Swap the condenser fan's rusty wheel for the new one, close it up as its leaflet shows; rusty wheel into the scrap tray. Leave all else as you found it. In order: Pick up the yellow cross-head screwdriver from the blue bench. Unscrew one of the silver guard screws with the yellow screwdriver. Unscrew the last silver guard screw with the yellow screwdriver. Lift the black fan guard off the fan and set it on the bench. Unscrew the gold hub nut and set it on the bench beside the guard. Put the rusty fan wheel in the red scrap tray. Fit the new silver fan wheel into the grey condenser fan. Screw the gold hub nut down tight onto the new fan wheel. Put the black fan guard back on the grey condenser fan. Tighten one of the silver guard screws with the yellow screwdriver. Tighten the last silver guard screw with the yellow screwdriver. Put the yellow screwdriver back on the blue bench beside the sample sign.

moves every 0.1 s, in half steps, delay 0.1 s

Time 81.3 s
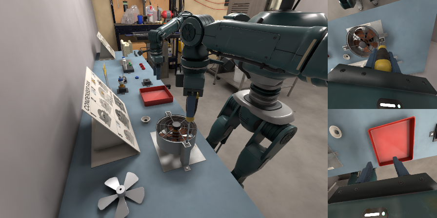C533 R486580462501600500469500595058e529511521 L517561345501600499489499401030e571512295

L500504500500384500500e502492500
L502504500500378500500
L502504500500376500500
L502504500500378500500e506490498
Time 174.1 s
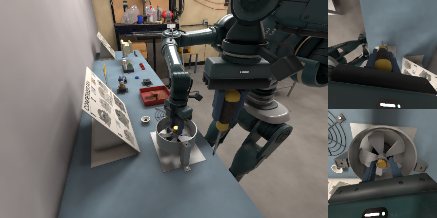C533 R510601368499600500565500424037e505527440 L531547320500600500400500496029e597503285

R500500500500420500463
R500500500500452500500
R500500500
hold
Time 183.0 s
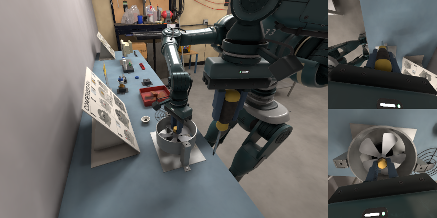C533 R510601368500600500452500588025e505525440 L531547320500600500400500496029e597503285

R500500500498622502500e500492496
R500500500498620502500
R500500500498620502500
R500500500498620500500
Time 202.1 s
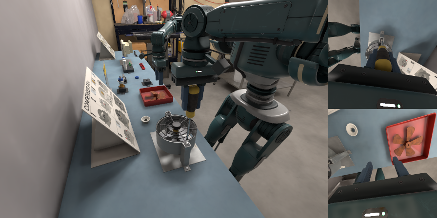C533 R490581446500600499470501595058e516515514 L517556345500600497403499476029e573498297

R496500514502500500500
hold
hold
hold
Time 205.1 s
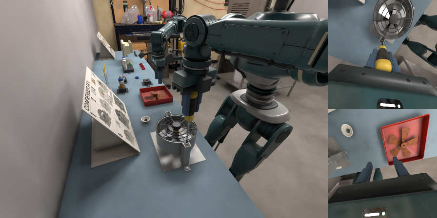C533 R489581449500600500470500595058e519516517 L517560345499600502590500543029e573509294

L500508502502622500500
L500508504502622500500
L498508502502624498500
L498508502504622498500
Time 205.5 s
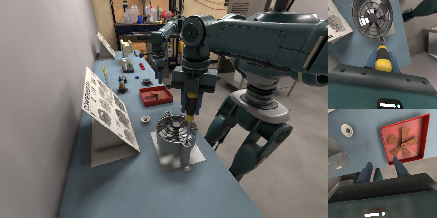C533 R489581449500600500470500595058e519516517 L517560345501600501591500458029e572510294

L500508502504622498500
L500508502504616500500e498508500
L500508502502574500500
L500508502502530500500
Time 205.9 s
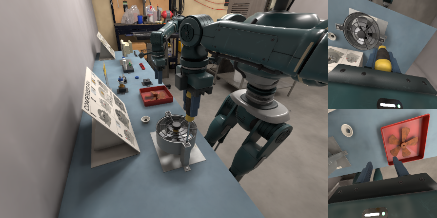C533 R489581449500600500470500595058e519516517 L517560345503600500528499404029e570513295

hold
hold
L500498500
L500490498502492502500
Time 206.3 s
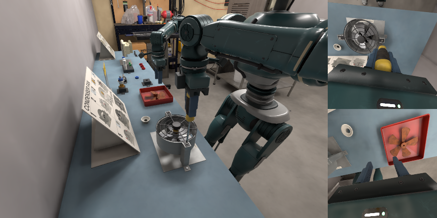C533 R489581449500600500470500595058e519516517 L517560345503600499515499401029e570512295

L500488498502452502500
L500492500500408500500
L500498500500384500500e504488500
L500500502500380500500
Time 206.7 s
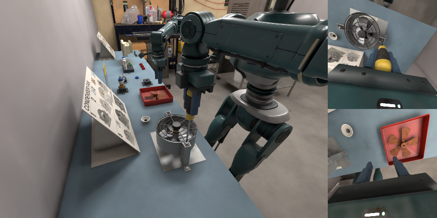C533 R489581449500600500470500595058e519516517 L517559345502600501547500412029e571512294

L500498500500378500500
L500498500500378500500
L500500500500380500500e508484498
L500500500500380500500
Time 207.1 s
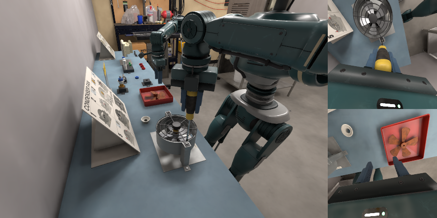C533 R489581449500600500470500595058e519516517 L517559345501600502598500479029e572510294

L500498500500380500500
L500500500500378500500
L500500500500380500500
L500498500498378500500e502486502
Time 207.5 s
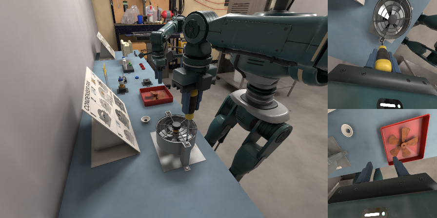C533 R489581449500600500470500595058e519516517 L517559345499600503579499561029e573507294

L500498500498378500500
L500500500500380500500e502482504
L500500500500378502500
L500500500500378500500
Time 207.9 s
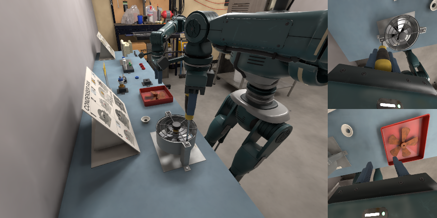C533 R489581449500600500470500595058e519516517 L517559345497600501504499600029e574504294

L500498500500380500500
L500500500500380500500e498482508
L500500500498380500500
L500498500500380500500
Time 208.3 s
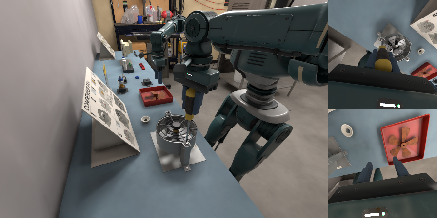C533 R489581449500600500470500595058e519516517 L517559345498600499426499567029e573501295

L500498500500378500500
L502500500500386500500e498482508
L502508500500426500500
L500514500500480500500
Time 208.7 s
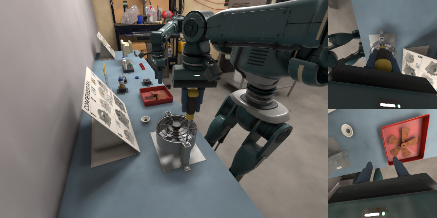C533 R489581449500600500470500595058e519516517 L517559345500600498401500488029e573498297

L500516500500544500500
L500508500500592500500
L500506500502616500500
L498506500502624500500
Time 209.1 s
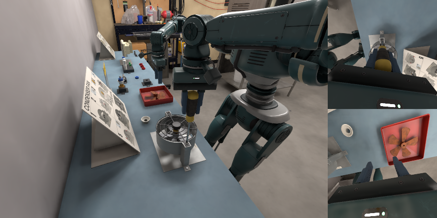C533 R489581449500600500470500595058e519516517 L517560345499600497400499508029e573499297

L498506500502622500500e504516492
L500506500502622500500
L500506500502622500500
L500506500502624500500
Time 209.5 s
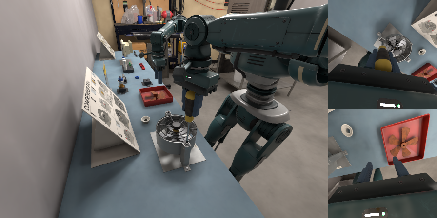C533 R489581449500600500470500595058e519516517 L517560345498600499442500581029e573503295

L498506500502622500500e502510496
L498506500502622500500
L500506502500622500500
L500506500502622500500
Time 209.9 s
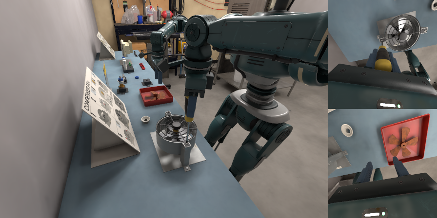C533 R489581449500600500470500595058e519516517 L517560345498600501526500597029e573505294

L500506500502624500500
L500506500502622500500
L500506500502622500500e498506500
L498506500502622500500
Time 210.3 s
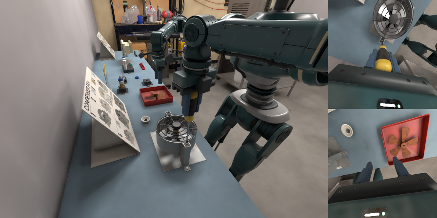C533 R489581449500600500470500595058e519516517 L517560345499600502591500543029e573509294

L500506500502622500500
L500506500502622500500
L500506500502624500500
L500506500500622500500
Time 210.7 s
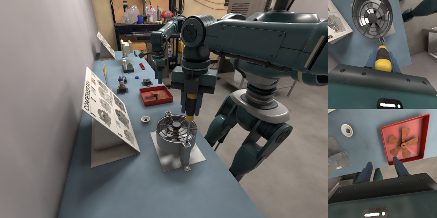C533 R489581449500600500470500595058e519516517 L517560345501600502591500458029e572510294

L500506500500622500500e496504502
L500506500502616500500
L498506500502576500500
L500504500500530500500
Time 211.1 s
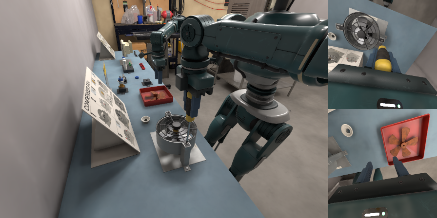C533 R489581449500600500470500595058e519516517 L517560344502600500528500404029e571511294

hold
hold
L498496500
L498490500502492500500
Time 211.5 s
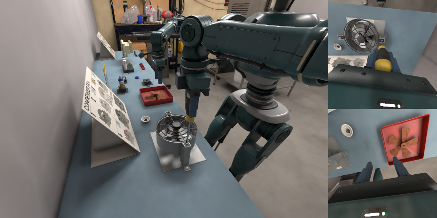C533 R489581449500600500470500595058e519516517 L517560345502600500515500401029e571512294

L498488500500452500500
L500494500500408500500
L500498500500384500500
L500500500500378500500e508484498
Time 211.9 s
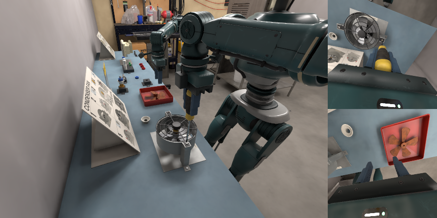C533 R489581449500600500470500595058e519516517 L517559345502600501546500411029e571511294

L500498500500380500500
L500498500500380500500
L500500500500380500500
L500500500500378500500
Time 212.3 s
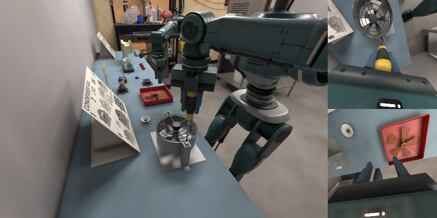C533 R489581449500600500470500595058e519516517 L517559345501600503598500478029e572509294

L500500500500378500500e506486500
L500500500500378500500
L500498500498378500500
L500498500498378500500
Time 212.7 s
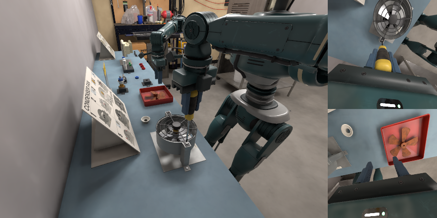C533 R489581449500600500470500595058e519516517 L517559345498600503579500561029e574506294

L500498500500380500500e504482502
L502500500500378502500
L502500500500380500500
L500500500500378500500
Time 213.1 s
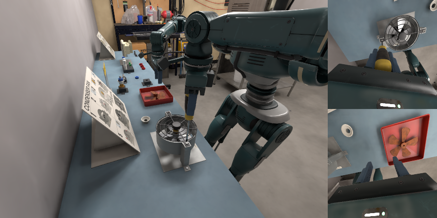C533 R489581449500600500470500595058e519516517 L517559345497600501504499600029e574503294

L500498500500378500500e498482508
L500498500498378500500
L500498500500380500500
L500500500500378500500
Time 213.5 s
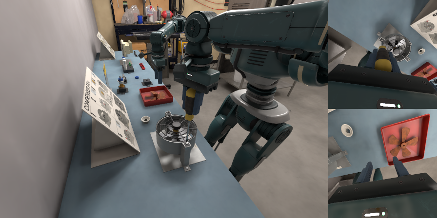C533 R489581449500600500470500595058e519516517 L517559345498600498426499568029e574500296

L500500500500380500500e496480510
L500502502500388500500
L500508502500428500500
L502516500500480500500
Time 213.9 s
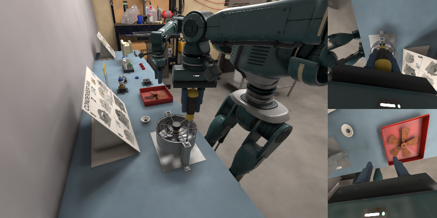C533 R489581449500600500470500595058e519516517 L517559345500600497401499489029e573497297

L500512498500544500500
L500508500500592500500
L500506500500616500500
L500506500502622500500e504516492
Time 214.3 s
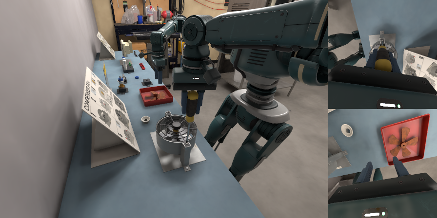C533 R489581449500600500470500595058e519516517 L517561345499600497400500509029e573499297

L500506498502624500500
L500506500502624500500
L498506500502622500500
L498506500500622500500e502514494
